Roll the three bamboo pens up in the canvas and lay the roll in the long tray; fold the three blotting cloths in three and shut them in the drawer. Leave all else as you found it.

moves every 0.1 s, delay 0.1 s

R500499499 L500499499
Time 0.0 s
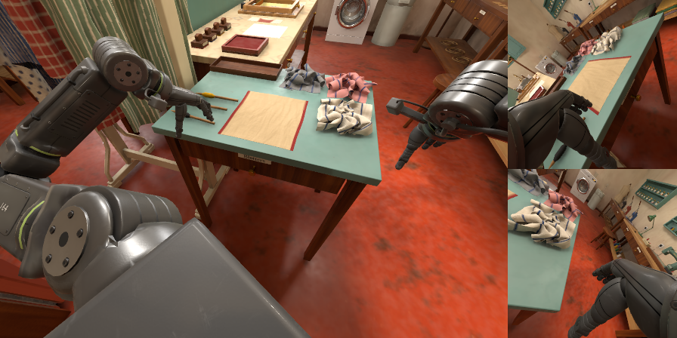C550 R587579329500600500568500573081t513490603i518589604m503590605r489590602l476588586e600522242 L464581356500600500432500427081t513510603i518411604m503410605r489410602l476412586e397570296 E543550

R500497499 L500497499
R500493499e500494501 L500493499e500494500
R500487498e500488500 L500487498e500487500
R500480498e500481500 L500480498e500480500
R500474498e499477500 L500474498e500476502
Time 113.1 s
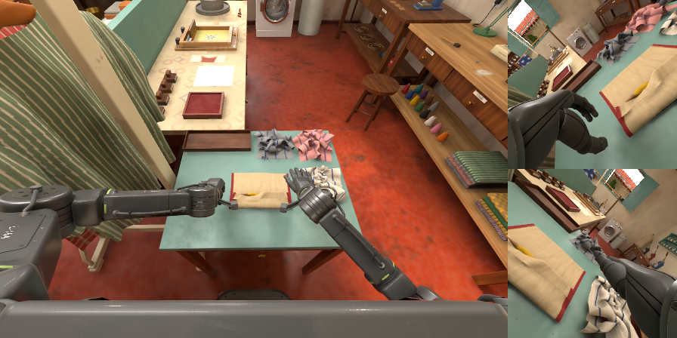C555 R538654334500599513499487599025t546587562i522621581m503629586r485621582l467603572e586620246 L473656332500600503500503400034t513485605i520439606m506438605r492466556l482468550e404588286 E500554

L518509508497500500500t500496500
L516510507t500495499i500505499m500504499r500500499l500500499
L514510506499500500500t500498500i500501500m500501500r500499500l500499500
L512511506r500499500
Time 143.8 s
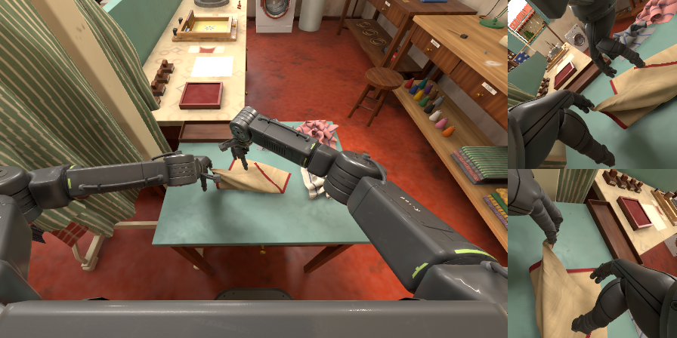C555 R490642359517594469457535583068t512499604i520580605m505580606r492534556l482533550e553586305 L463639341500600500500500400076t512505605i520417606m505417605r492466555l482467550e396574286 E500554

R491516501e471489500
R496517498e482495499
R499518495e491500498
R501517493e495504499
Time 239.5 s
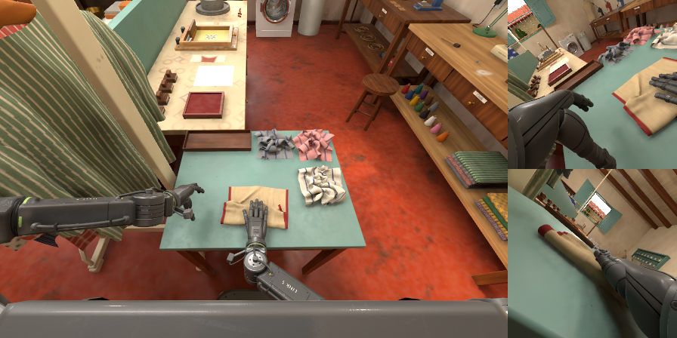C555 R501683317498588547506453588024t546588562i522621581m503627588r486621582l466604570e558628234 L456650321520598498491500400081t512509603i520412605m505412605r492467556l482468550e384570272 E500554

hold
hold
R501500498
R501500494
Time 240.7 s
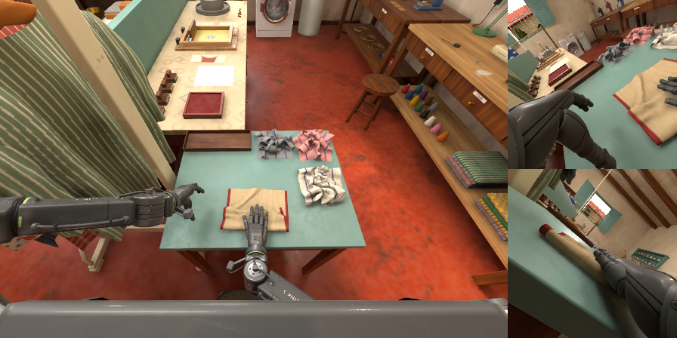C555 R502683311498588547507453588025t547587562i522621581m503628587r486621582l466604570e560627231 L456650321520598498491500400081t512509603i520412605m505412605r492467556l482468550e384570272 E500554

R500501490m500501498
R500501490m500502497
R501501491m500503496
R501501494
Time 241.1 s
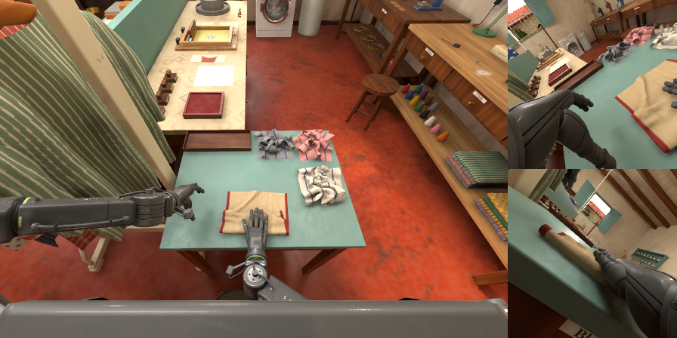C555 R501683308498588547507453588025t547587563i522621581m503628587r486621582l466604570e560627229 L456650321520598498491500400081t512509603i520412605m505412605r492467556l482468550e384570272 E500554

Rt500499500m500503495
Rm500502497
Rt500499500m500501498
hold
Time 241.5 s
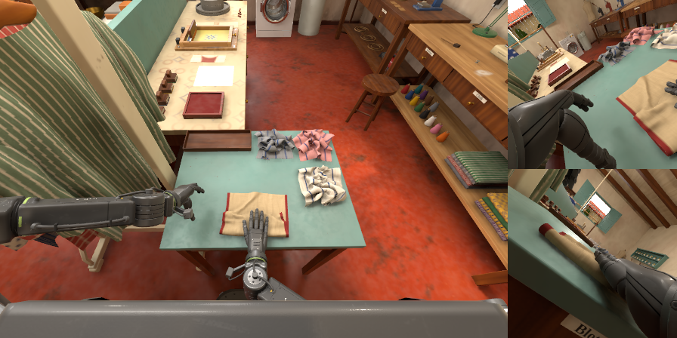C555 R502683307498588547507453588025t546587562i522621581m503628587r486621582l466604570e560627228 L456650321520598498491500400081t512509603i520412605m505412605r492467556l482468550e384570272 E500554

Rt499500501m500501498
Rm500502497
L505499502499500501500t500491501i500508501m500505500
Rt500500501m500503496 L513499508497500502500t500485501i500514501m500511500
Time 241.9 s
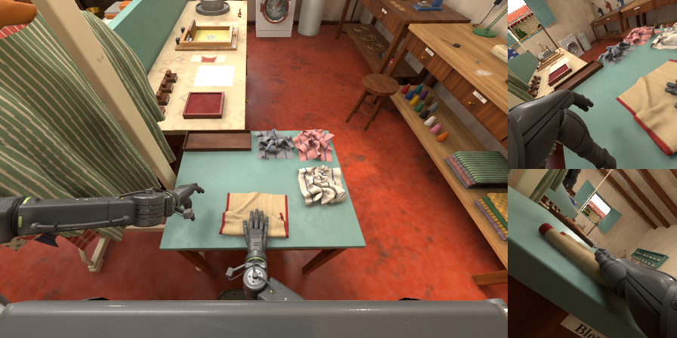C555 R501683307498588547507453588024t545587562i522621581m503627588r486621582l466604570e560627228 L456650321520598498491500400081t512509603i520412605m505412605r492467556l482468550e384570272 E500554

Rt501500501m500503495 L523500516493500503500t500486501i500514501m500512500
Rt502500501m500503495 L532501524490500505500t500488500i500511500m500512500
Rt502499500m500502498 L539501527488500506500t500495500i500509500m500512500
L542502528488500506500t500494500i500503500m500507500e544498549
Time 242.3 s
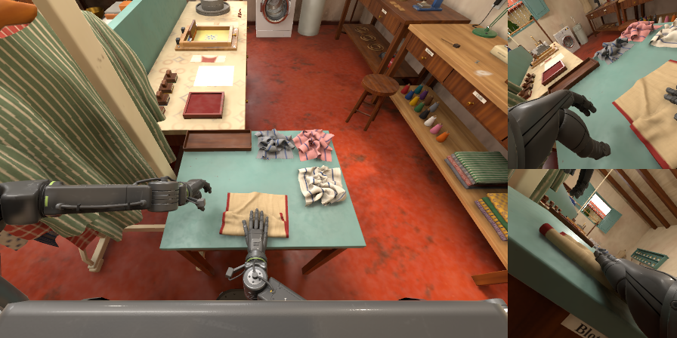C555 R502683307498588547506453588024t546588562i522621581m503628587r486621582l466604570e560627228 L463650327516598490492491401052t512492605i520429606m505426605r492467556l482468550e390571281 E500554

L542502526488500506500t500496500i500504500m500505500e548497546
Rt501499501m500501498 L541503524488500506500i500501500m500501500l500499500e549497541
L540504522488500506500t501493499i499505499m500503499r500499498l500499499e551498536
Rm500500499 L540506519488500506500t500501500i500501500m500501500r500499500l500500501e552502530
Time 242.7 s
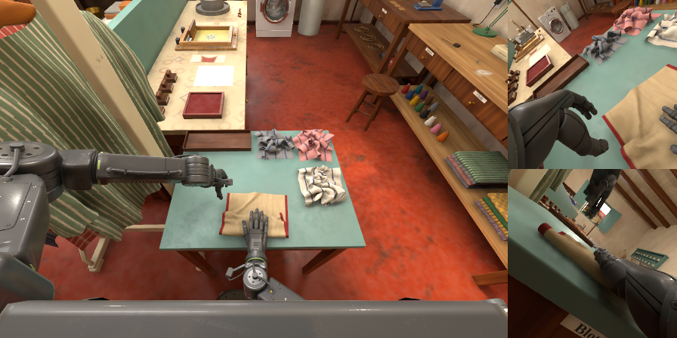C555 R501683307498588547507453588025t547587562i522621581m503630585r486621582l466604570e560627228 L477651336510596475493476403043t513488605i520433606m505432605r492467556l482467549e405570297 E500554

Rm500499501 L539510518487501506500t500496500i500503500m500504500r500500499l500500501e554506525
L539516516487502505500t500502500i500499500m500501500r500500501e556512520
L539523515487502505500
L538528514487502505500m500499500
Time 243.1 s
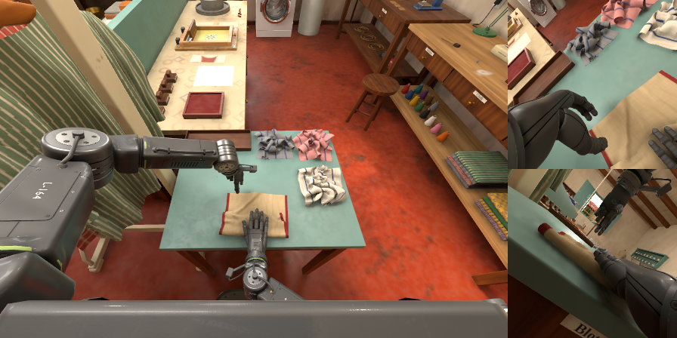C555 R501683307498588547507453588025t547587562i522621581m503629585r486621582l466604570e560627228 L490656342503591460493460409038t513486604i520435605m505435605r492466555l482467550e424572306 E500554

L535529511488501505500t500501500
L529526508491501504500
L519519504494501503500
L510510502
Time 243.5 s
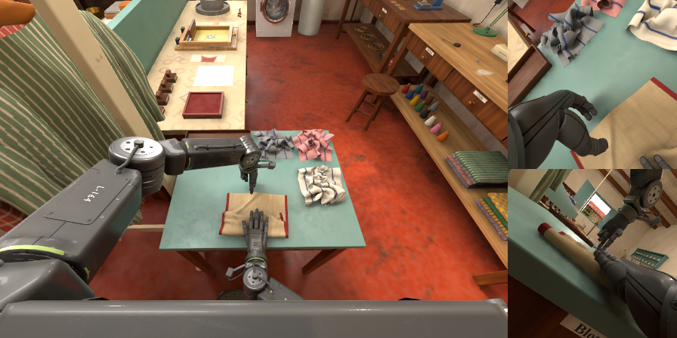C555 R501683307498588547507453588025t547587562i522621581m503629586r486621582l466604570e560627227 L501665345497585447494447416040t513487604i520434605m505435605r492466556l482467550e445579308 E500554

Rt499499501
Rt498500501
Rt498500501
Rt497501501
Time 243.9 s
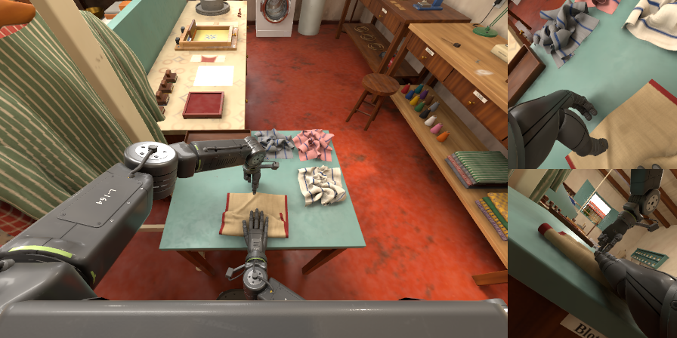C555 R501683307498588547507453588025t546587562i522621581m503629586r486621582l466604570e560627228 L503667346496584445494445416040t513487604i520434605m505435605r492466556l482467550e451582307 E500554

Rt496501500
Rt497500500
hold
Rt498500501
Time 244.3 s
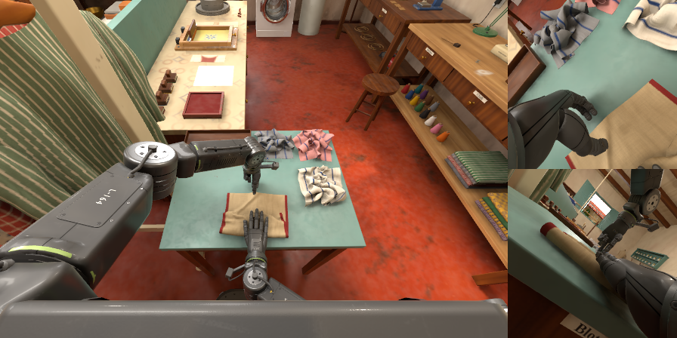C555 R501683307498588547506453588024t542588562i522621581m503629586r486621582l466604570e560627228 L503667346496584446494446416040t513487604i520434605m505435605r492466556l482467550e451582307 E500554

L500500499
L500502498
L500503498
L500504497
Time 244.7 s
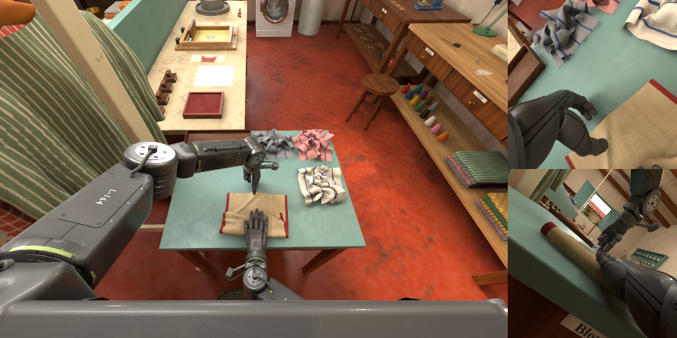C555 R501683307498588547506453588024t541588563i522621581m503629586r486621582l466604570e560627228 L503667346496584446494446416040t513487604i520434605m505435605r492466556l482467550e451582307 E500554

L500505497
L500505497
L500505497
L500504498
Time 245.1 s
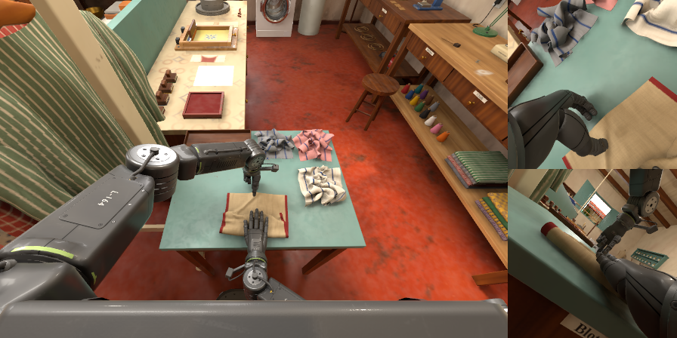C555 R501683307498588547506453588024t541588563i522621581m503629586r486621582l466604570e560627228 L503669345496584446494446416040t513487604i520434605m505435605r492466556l482467550e452583307 E500554

Rt500501500 L500504498
R500500499 L500499499
Rt501500500
Rt499500500
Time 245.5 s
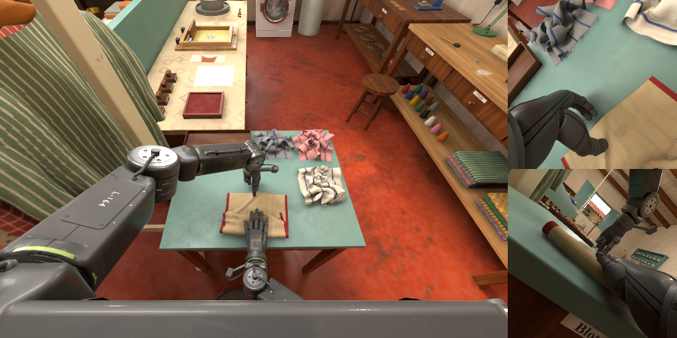C555 R501683307498588547506453588023t542589562i522621581m503629586r486621582l466604570e560627228 L503669345496584446494446416040t513487604i519436605m505435605r492466556l482467550e452584307 E500554

Li501498500
Rt502499500
Rt503498500
Rt503498500 Li500498501
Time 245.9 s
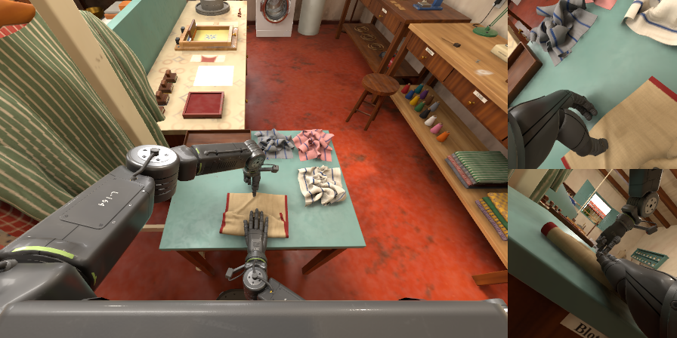C555 R501683307498588547506453588023t542589562i522621581m503629586r486621582l466604570e560627227 L503669345496584446494446416040t513487604i520435605m505435605r492466556l482467550e452583306 E500554

hold
hold
Rt500500501
Rt499500501
L499500497
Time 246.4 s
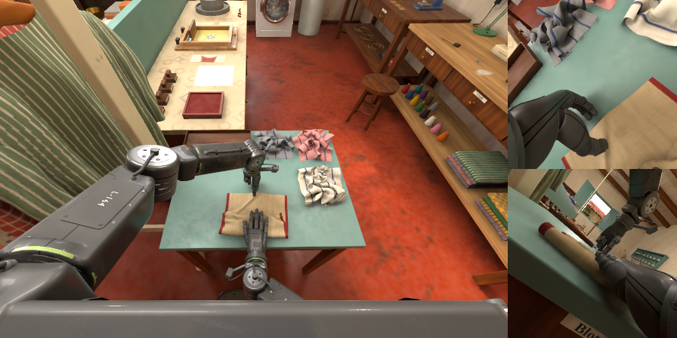C555 R501683307498588547507453588025t544588562i522621581m503629586r486621582l466604570e560627227 L503669345496584446494446416040t513487604i520435606m505435605r492466556l482467550e451583307 E500554

L499500494
L499500492
L499501491i500498499
L498501491
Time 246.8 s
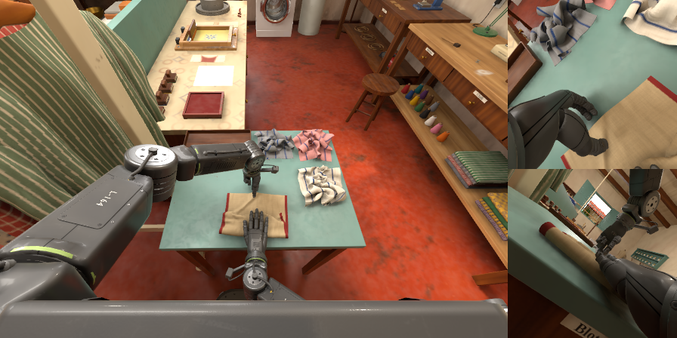C555 R501683307498588547506453588024t543588562i522621581m503629586r486621582l466604570e560627227 L503669344496584446494446416040t513487604i520434606m505435605r492466556l482467550e450583307 E500554

L498500491
L499500491
L499500491
L499500491
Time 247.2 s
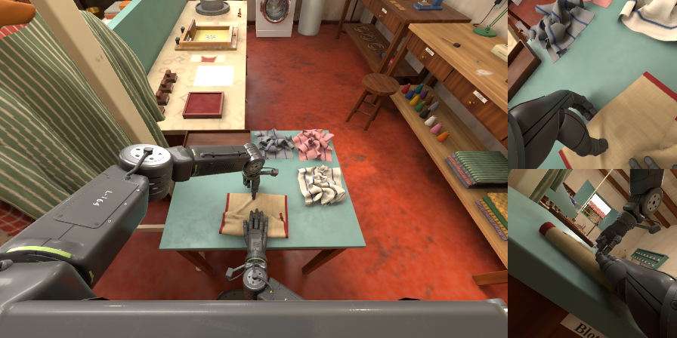C555 R501683307498588547506453588024t543588562i522621581m503629586r486621582l466604570e560627227 L502669342496584446494446416041t513487604i520434605m505435605r492466556l482467550e448583307 E500554

L499500491i501499501
L499500491
L499500491
Rt500501500 L499500491i500499500
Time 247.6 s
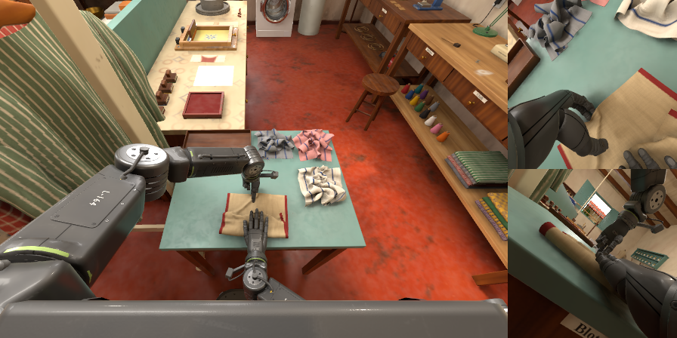C555 R501683307498588547506453588024t543588562i522621581m503629586r486621582l466604570e560627227 L502669339496584446494446416041t513487604i520434605m505435605r492466556l482467550e446583307 E500554

L499500491
hold
Rt499500500 L499500496i500500501
Rt500499500
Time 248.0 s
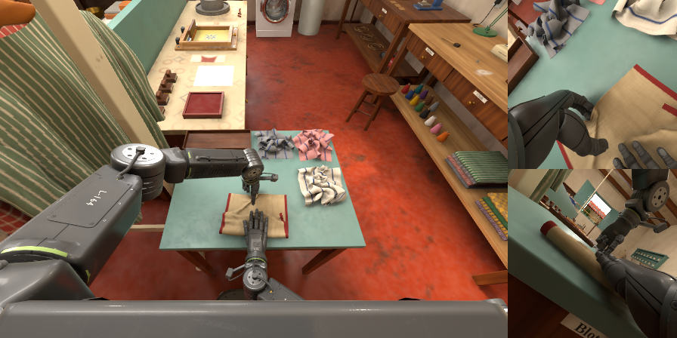C555 R501683307498588547506453588024t543589562i522621581m503629586r486621582l466604570e560627227 L502669336496584446494446416041t513487604i520434605m505435605r492466556l482467550e444583307 E500554

hold
Rt501499500
Rt499500500 Li500499499
Rt498501500
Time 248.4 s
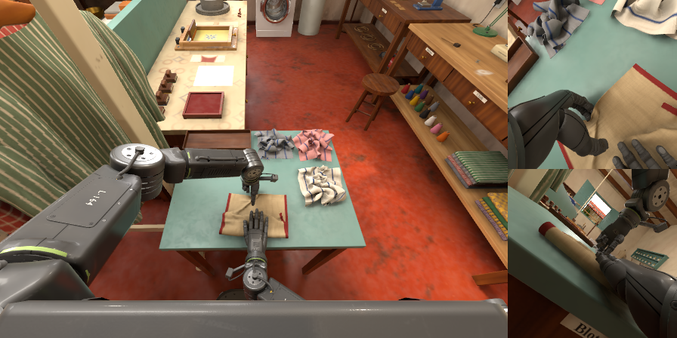C555 R501683307498588547506453588024t543588562i522621581m503629586r486621582l466604570e560627227 L502669336496584446494446416040t513487604i520435606m505435605r492466556l482467550e444583307 E500554

L502500499
L504500500
L506500501
Rt500499501 L506500502
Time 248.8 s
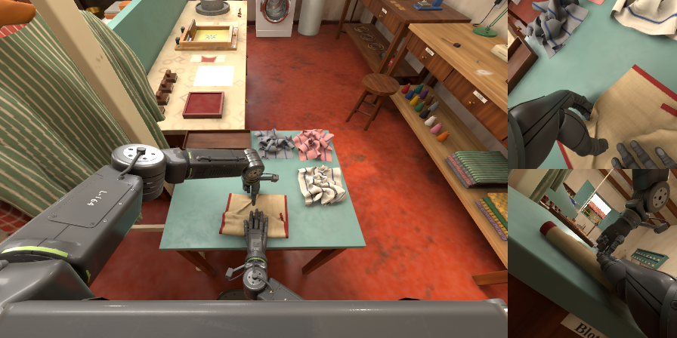C555 R501683307498588547506453588023t541589562i522621581m503629586r486621582l466604570e560627227 L502669336496584446494446416041t513487604i520435605m505435605r492466556l482467550e445583307 E500554

L506499502i500499500
L506499502
L506499500
L505500498
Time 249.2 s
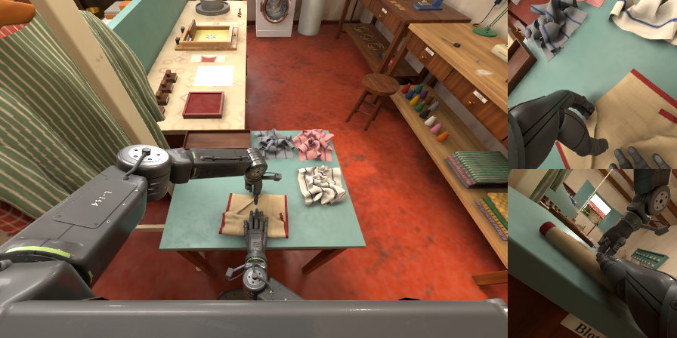C555 R501683307498588547506453588024t541588562i522621581m503629586r486621582l466604570e560627227 L504669337496584446494446416041t513487604i520434605m505435605r492466556l482467550e447583307 E500554

L505500497
L506500496i500500501
L506499496
L506499496
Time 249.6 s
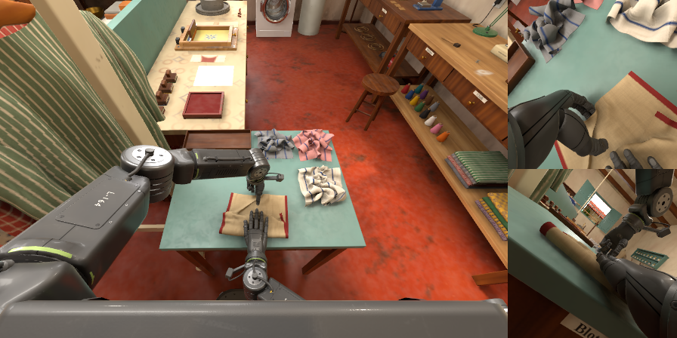C555 R501683307498588547506453588024t541588562i522621581m503629586r486621582l466604570e560627227 L506669336496584446495446416040t513487604i520435605m505435605r492466556l482467550e449584306 E500554

L506500496
Rt500501500 L506500497i500499500
L504500497i500498500
hold
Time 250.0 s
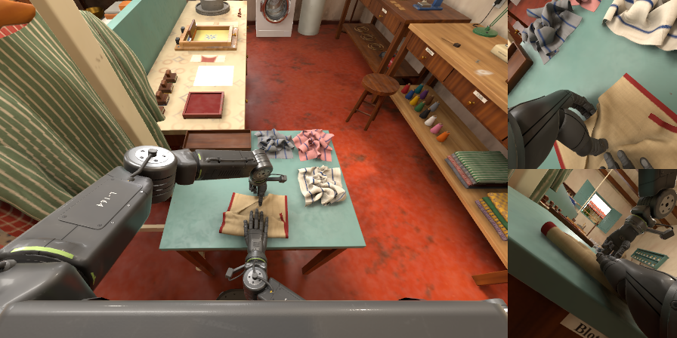C555 R501683307498588547506453588023t541589562i522621581m503629586r486621582l466604570e560627227 L509669335496584446494446416040t513487604i519436606m505435605r492466556l482467550e450584306 E500554

Rt501499500 Li501498500
Li501498500
Rt502499500
Rt501499500
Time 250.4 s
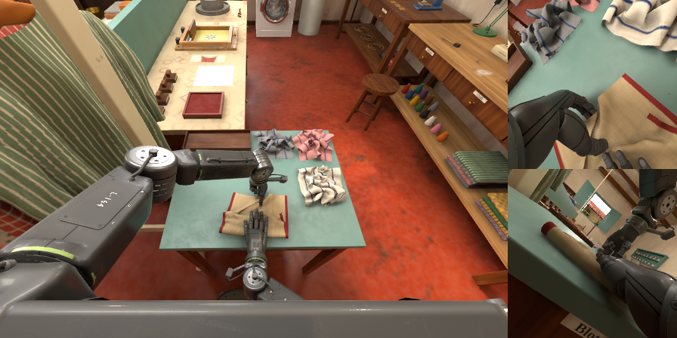C555 R501683307498588547506453588024t542589562i522621581m503629586r486621582l466604570e560627227 L509669335496584446494446416040t513487604i520435605m505435605r492466556l482467550e450584306 E500554

Rt499500500 Li501497500
Lt500498500i501501500m500502500
Rt499500501 L500500500499500500500t500496500i500502500
L500500501497500499500t500491499i499504499m500504499r500500498l500500498
L500500502t501488498i499506499m500505499l501500498
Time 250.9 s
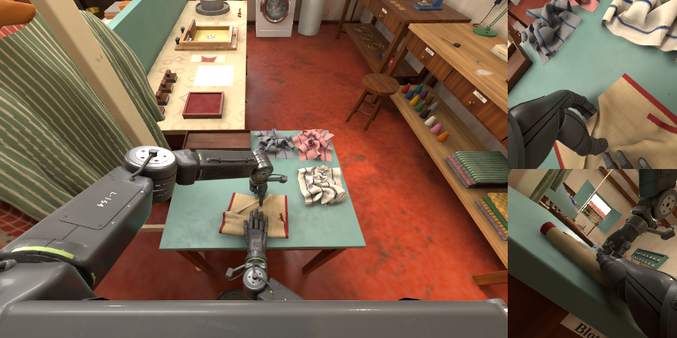C555 R501683307498588547506453588024t541589562i522621581m503629586r486621582l466604570e560627227 L509669335496584446494445416038t513486604i520436605m505436605r492466556l482467550e451584306 E500554

L500499502496500500500t500492499r500500497
L500499502496500500500t500502501i500499501m500500501r500500501l500500501
L500500503496500501500t499501501i501503501m500503501r500500502
L500500503497500500500
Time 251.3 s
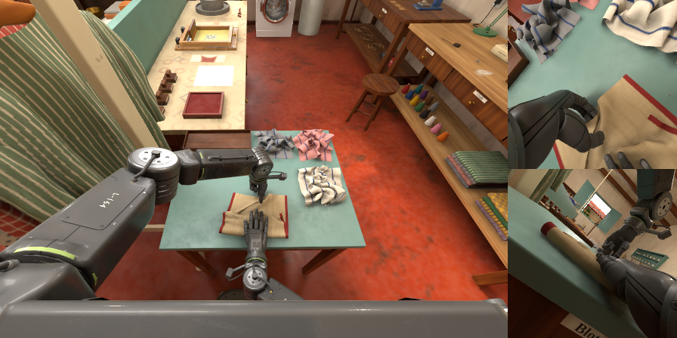C555 R501683307498588547506453588024t541589563i522621581m503629586r486621582l466604570e560627227 L509669336496581442494442419024t513477603i519441605m505440604r492466553l482467549e452585306 E500554

L500500503497500500500t500497500i500505500m500505500
L500500503497500500500t500496500i500505500m500505500
L500500503497500500500t500498500i500502500m500501500
L500500503496500501500t500494499i499504499m500503499r500500498l500500499
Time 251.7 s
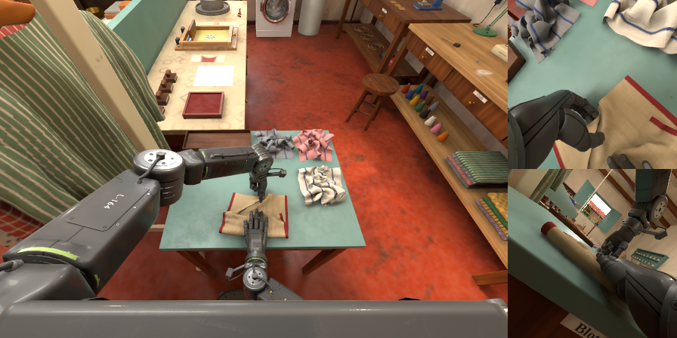C555 R501683307498588547506453588024t541589563i522621581m503629586r486621582l466604570e560627227 L509669337496579439494438421020t513476604i520445606m505444605r492466555l482467550e455585305 E500554

L500500503t500498500i500505500m500504500r500501500l501500500
Rt500501500 L501500503497500500500t500497500i500505500r500500501
L500501503497500500500i500504500m500504500r500500501l500500501
Rt501499500 L500501502496500500500t500497501i500506500m500505500
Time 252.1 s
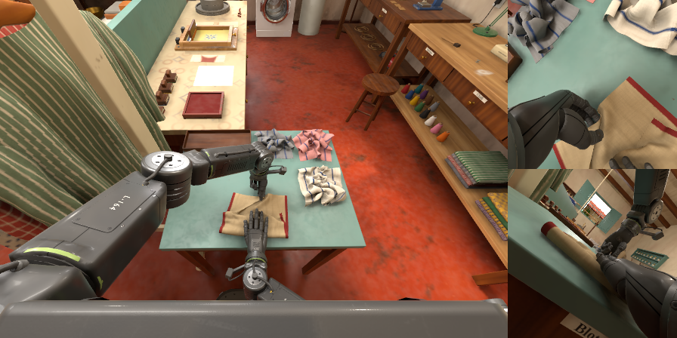C555 R501683307498588547506453588023t541589563i522621581m503629586r486621582l466604570e560627227 L509670339496576435495435424011t513473604i520450605m505448605r492467555l482467550e458586305 E500554

Rt499500500 L500501502496500501500m500505500
Rt500499500 Lt500496500i500505500m500505500
Rt503499500 Lt500494500i500506499m500505500
L500499499t500494500i500506499m500505500
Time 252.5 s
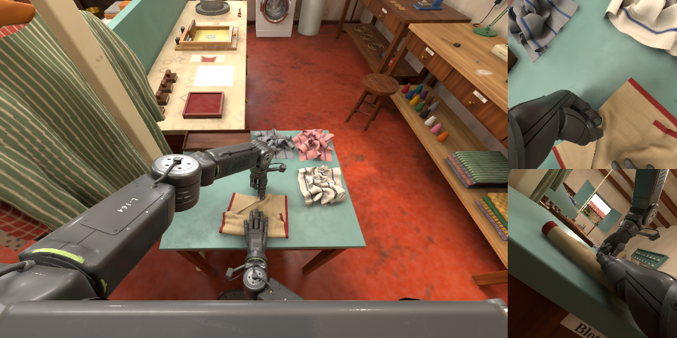C555 R501683307498588547506453588023t541589562i522621581m503629586r486621582l466604570e560627227 L509670340496573432495432427004t513470605i520455606m505453605r492466555l482467550e463587303 E500554

Rt501500500 Lt500495500i500505499m500505500
Lt500493500m500505500
Lt500492499i499502499m500502499
Rt500499500 Lt501490497i498504499m500505498r500500499l501500499
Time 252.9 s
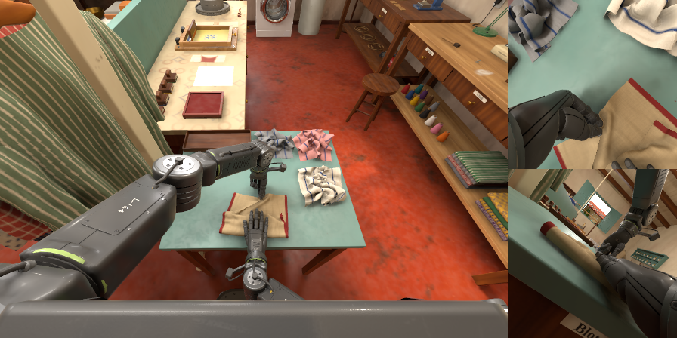C555 R501683307498588547506453588024t543588562i522621581m503629586r486621582l466604570e560627227 L509670340495573432495432427000t513467606i521459605m505457606r492466555l482467550e464587303 E500554

Lt501483495i497507497m499509496r500500498l501500498
Lt501482493i497509496m499510495r500500497
Rt499500501 Ll501500498
Lm499509495r500500498l500500498
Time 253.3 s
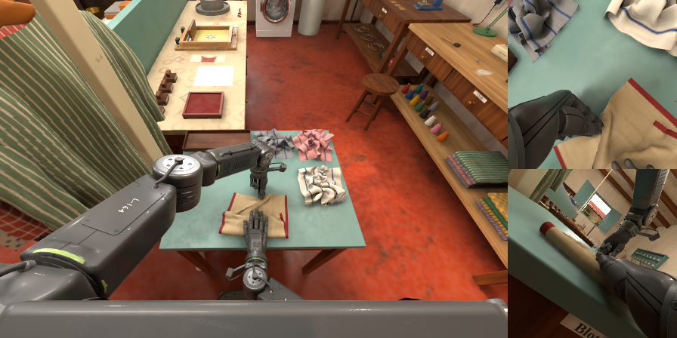C555 R501683307498588547506453588024t542588562i522621581m503629586r486621582l466604570e560627227 L509670340495573432495432427000t512466606i520461604m505458607r492466554l482467549e464587303 E500554

Li497505498r500500498
L499499498t502481494r500500498l500500498
Lr500500498
L499499499r500500498l501499498
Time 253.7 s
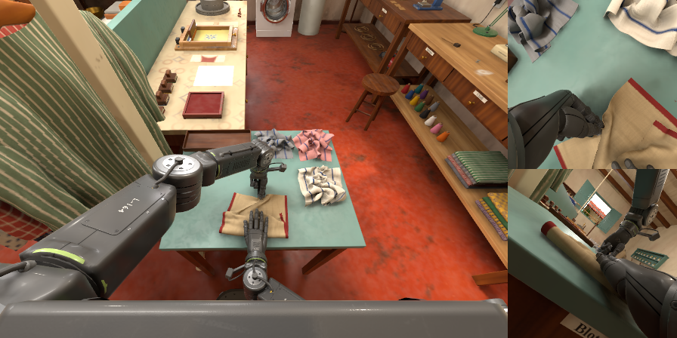C555 R501683307498588547506453588024t541588562i522621581m503629586r486621582l466604570e560627227 L509670340495573432495432427000t512466606i521462604m504459606r492466551l482467547e464587303 E500554

Lr500500498
Lr500499498l500500498
Ll500500498
L499499499
L498499500501500499500r499499499l500499499
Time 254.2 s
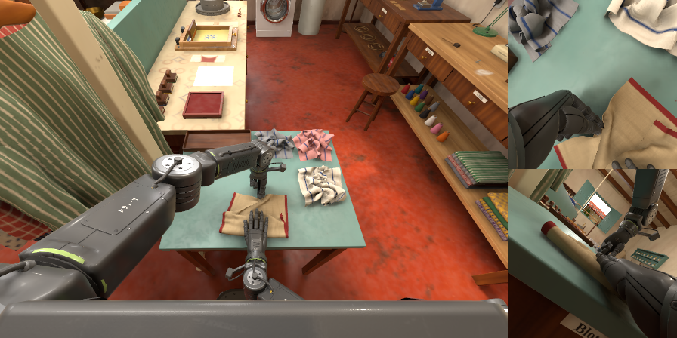C555 R501683307498588547506453588024t541589562i522621581m503629586r486621582l466604570e560627227 L509670340495573432495432427000t512465606i521461604m504458606r492466549l482466544e463587303 E500554

L497499502
L495499504502500500500e495502498
Rt500501500 L494499505503500500500r500499499l500499500e495503499
L494499505503500500500e494503500
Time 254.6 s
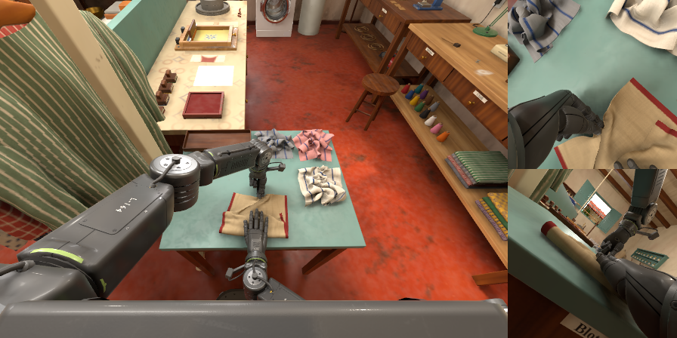C555 R501683307498588547506453588024t541589562i522621581m503629586r486621582l466604570e560627227 L508670341496574433495433426000t512465606i521461604m504458606r491465548l482466543e462587304 E500554

Rt501499500 L494499505503500500500
Rt499500500 L494499505503500500500
Rt500499500 L494498506503500500500
Rt503499500 L494498506503500499500
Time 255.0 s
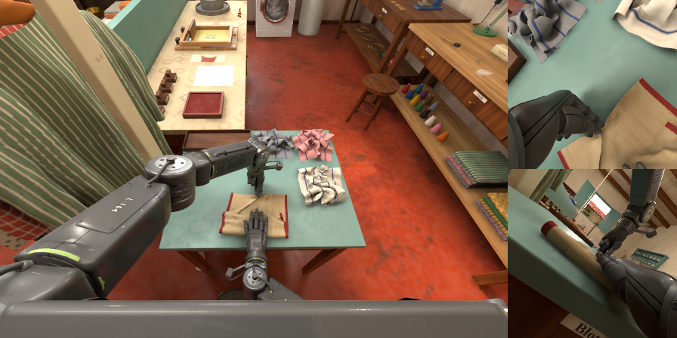C555 R501683307498588547506453588023t541589562i522621581m503629586r486621582l466604570e560627227 L506670343496576435495435424000t512465606i521461604m504459606r491464547l482465543e460587304 E500554

Rt503499500 L494498505503500499500
Rt501500500 L495499504
L496499502502500500500
hold
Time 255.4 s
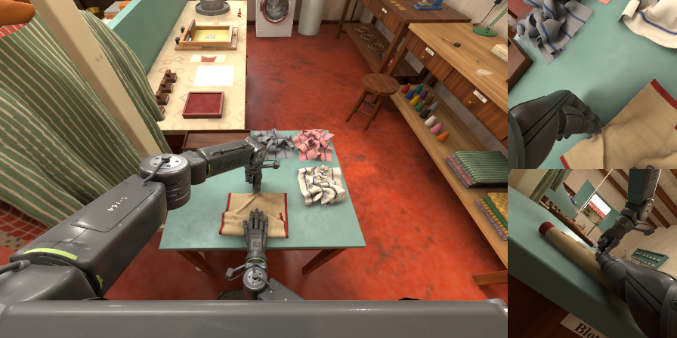C555 R501683307498588547506453588024t543588562i522621581m503629586r486621582l466604570e560627227 L504669345496578438494438422000t512465606i521461604m504459606r491464547l482465543e457587304 E500554

L499499500
hold
Rt500499500
hold
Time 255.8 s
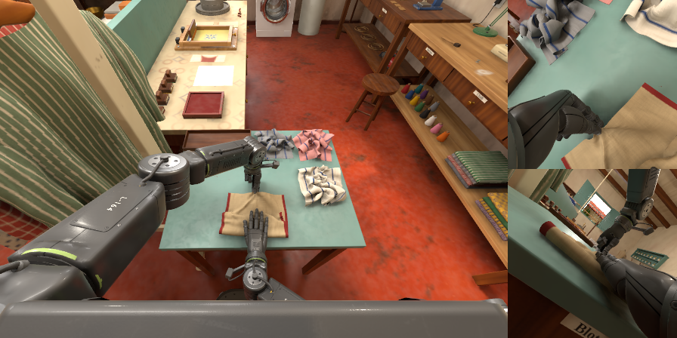C555 R501683307498588547506453588024t543589562i522621581m503629586r486621582l466604570e560627227 L504669346496579439494439421000t512465606i521461604m504459606r491464547l482465543e457587304 E500554

L500500500
L500500501
Rt501500501 L500500503
L500499504
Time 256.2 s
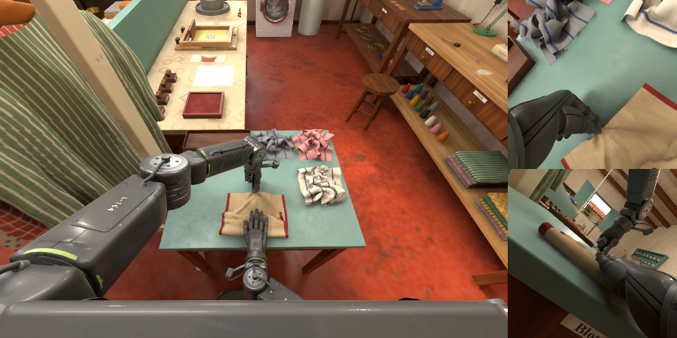C555 R501683307498588547506453588024t542588562i522621581m503629586r486621582l466604570e560627227 L504670346496579439494438421000t512465606i521461604m504459606r491464547l482465543e458587304 E500554

L500499505
L500499505
L500500505
L500500505
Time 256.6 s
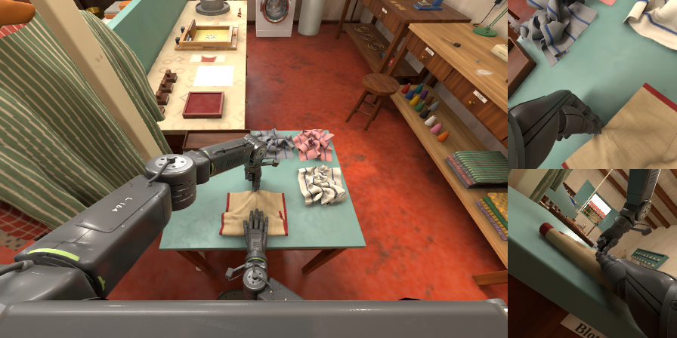C555 R501683307498588547506453588024t543588562i522621581m503629586r486621582l466604570e560627227 L504670348496579438495438421000t512465606i521461604m504459606r491464547l482465543e461587304 E500554

L500500505
L500499505
Rt498500500 L500499505
L500500505
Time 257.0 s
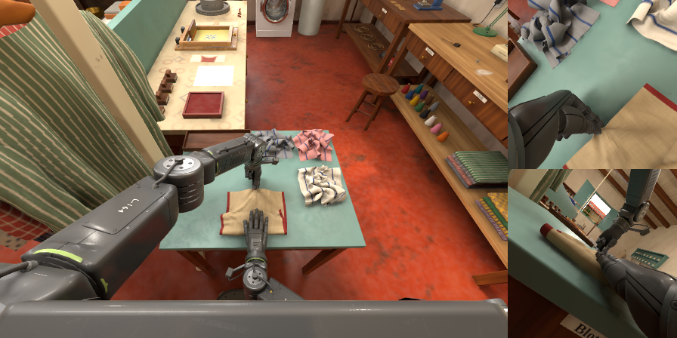C555 R501683307498588547507453588024t543589562i522621581m503629586r486621582l466604570e560627227 L504670350496579438494438421000t512465606i521461604m504459606r491464547l482465543e465587303 E500554

Rt502499501 L500500504
Rt502499501 Le527498493
Rt502499501
Rt502499500
